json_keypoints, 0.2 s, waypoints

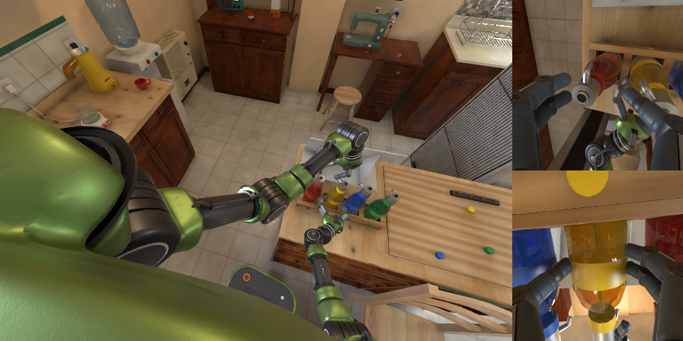R 583 -129 104, 97 16 -20, -16 99 0, 56, tips 0 -36 145, 12 37 146, -12 37 147. L 616 -51 259, -4 28 -96, 14 -95 -29, 58, tips 0 38 146, 12 -38 147, -12 -37 147. Base. Camera 96 30 965, 47 24 -85, 45 -89 0
{"right": {"points": [466.8, -147.8, 128.3, 589.0, -166.9, 104.5, 576.9, -91.5, 104.5], "thumb": [0.0, -36.2, 144.5], "index": [11.5, 37.0, 146.4], "middle": [-11.5, 37.5, 146.5]}, "left": {"points": [620.5, -85.2, 374.2, 621.2, -88.2, 248.0, 610.0, -13.9, 270.6], "thumb": [0.0, 37.9, 145.6], "index": [11.5, -37.9, 146.9], "middle": [-11.5, -37.5, 146.9]}, "base": [0.0, 0.0, 0.000]}

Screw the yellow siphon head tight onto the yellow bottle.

{"right": {"points": [467.1, -148.2, 128.5, 588.2, -159.8, 104.9, 578.4, -99.2, 105.0], "thumb": [0.0, -6.9, 135.8], "index": [11.5, 9.8, 139.6], "middle": [-11.5, 11.9, 140.5]}, "left": {"points": [617.1, -108.0, 393.6, 617.9, -113.0, 269.8, 609.0, -53.5, 282.6], "thumb": [0.0, 23.9, 142.6], "index": [11.5, -27.9, 144.9], "middle": [-11.5, -27.5, 144.9]}}
